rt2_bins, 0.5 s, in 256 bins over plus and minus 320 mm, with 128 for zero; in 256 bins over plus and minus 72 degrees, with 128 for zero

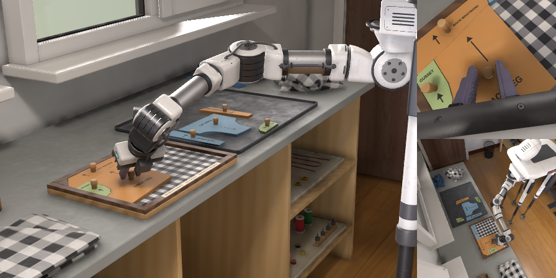R 698 482 44, 59 -32 -74, -47 -88 0, 28. Base. Camera -329 1658 670, 53 -78 -33, -83 -55 -3

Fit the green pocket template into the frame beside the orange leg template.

0 128 127 137 128 128 129 190 128 128 128
